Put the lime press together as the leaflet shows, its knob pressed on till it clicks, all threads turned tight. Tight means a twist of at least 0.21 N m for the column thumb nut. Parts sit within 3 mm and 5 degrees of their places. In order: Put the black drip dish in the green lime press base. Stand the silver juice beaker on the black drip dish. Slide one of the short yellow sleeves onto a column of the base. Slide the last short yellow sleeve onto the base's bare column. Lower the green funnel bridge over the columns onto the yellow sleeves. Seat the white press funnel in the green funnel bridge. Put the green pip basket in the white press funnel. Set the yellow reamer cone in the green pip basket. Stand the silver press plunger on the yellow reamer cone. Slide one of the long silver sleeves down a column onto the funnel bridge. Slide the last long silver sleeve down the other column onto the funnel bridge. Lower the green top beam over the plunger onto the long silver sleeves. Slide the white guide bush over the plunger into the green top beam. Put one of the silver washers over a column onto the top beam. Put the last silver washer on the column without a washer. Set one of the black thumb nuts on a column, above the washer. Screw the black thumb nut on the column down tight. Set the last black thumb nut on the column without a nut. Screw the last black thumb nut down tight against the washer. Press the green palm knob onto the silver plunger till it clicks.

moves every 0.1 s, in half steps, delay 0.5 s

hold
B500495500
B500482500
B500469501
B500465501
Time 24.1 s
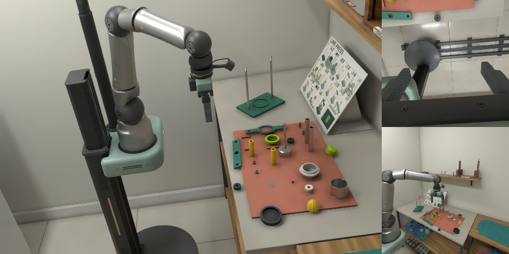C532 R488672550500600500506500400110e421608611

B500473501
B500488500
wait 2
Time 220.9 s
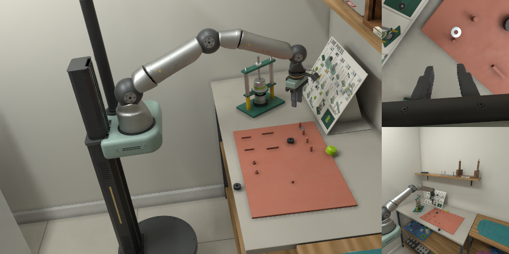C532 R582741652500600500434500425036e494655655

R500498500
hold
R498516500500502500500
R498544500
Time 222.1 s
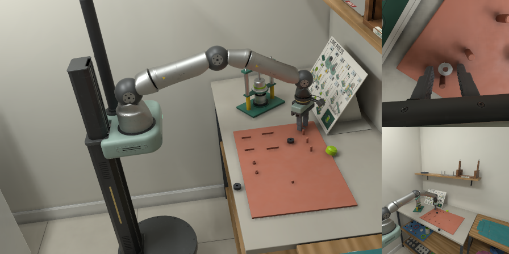C532 R584762642499600500431499427036e500671649

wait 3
R500502500500500500497
hold
R498502498500500500497
hold
R500502500500500500497
R500502500
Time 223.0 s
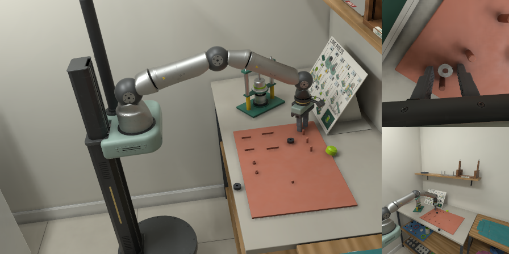C532 R584763642500600500431499427036e501671649

R500502500500500500497
hold
R500502500500500500497
hold
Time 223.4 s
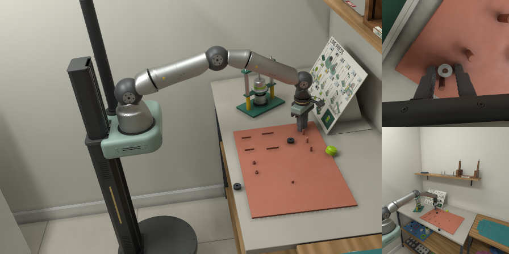C532 R584763642500600500431500427030e500671649

hold
hold
hold
hold
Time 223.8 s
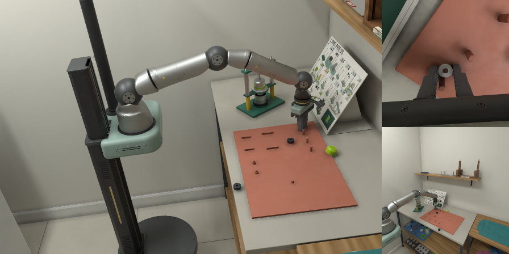C532 R584763642500600500431500427024e500671648

R498468502498500500492
R494432506
R483400519500498500500
R468388534
R457382547
R448386554
R444390558
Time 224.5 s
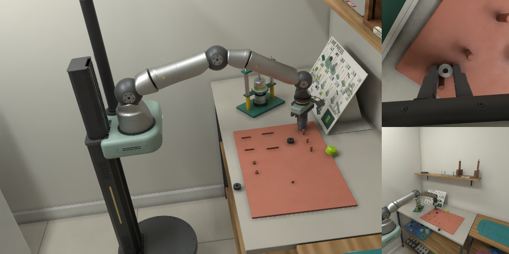C532 R584761642500600500431499427023e500669649

R440394560500498502500
R436396564
R434398565
R430404567
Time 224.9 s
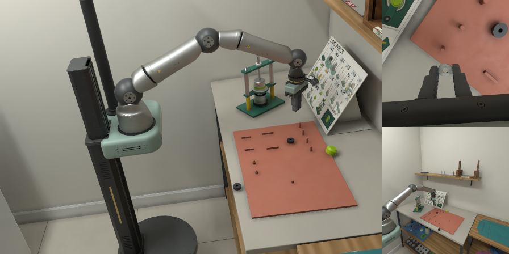C532 R578737649500600500432500427022e492650654

R425412569500498502500
R417424576
R413440580
R419472576
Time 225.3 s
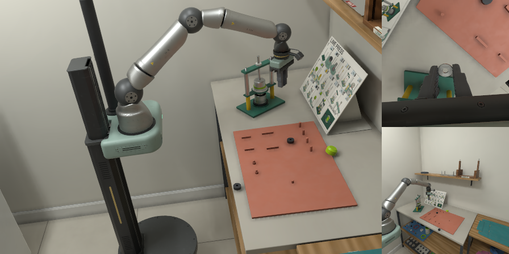C532 R565714662500600500433500426022e478631660

R428500567
R451522543500498500500
R475532522
R493524509
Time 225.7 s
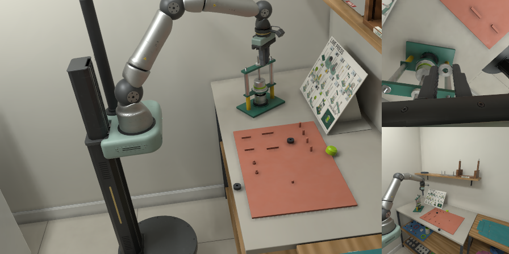C532 R548694678500600500433500425022e461617664

R498510504
hold
hold
hold
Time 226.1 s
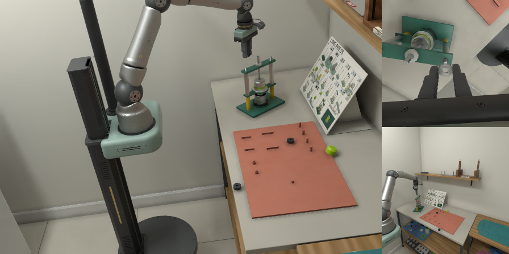C532 R533693691500600499434499425022e450611666

hold
R500502500
R500506500
R498510500
